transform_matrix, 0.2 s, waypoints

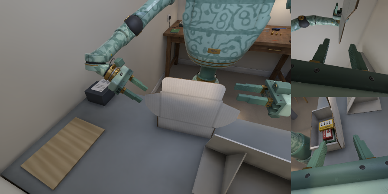R 534 -232 195, -11 81 -57, 99 10 -5, 60. L 498 95 264, 10 -100 0, 100 10 -2, 45. Base. Camera 947 -25 559, -70 -32 -64, -39 92 -4
right matrix: -0.018 0.994 -0.107 0.534 0.572 0.098 0.814 -0.232 0.820 -0.047 -0.571 0.195; gripper: 0.060
left matrix: -0.018 0.995 0.097 0.498 -0.005 0.097 -0.995 0.095 -1.000 -0.018 0.004 0.264; gripper: 0.045
base: 0.000 0.000 0.000

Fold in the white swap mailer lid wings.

right matrix: -0.019 0.994 -0.105 0.529 0.572 0.097 0.814 -0.210 0.820 -0.045 -0.571 0.180; gripper: 0.020
left matrix: -0.014 0.996 0.093 0.501 -0.004 0.093 -0.996 0.059 -1.000 -0.014 0.002 0.264; gripper: 0.005
base: 0.000 0.000 -0.001
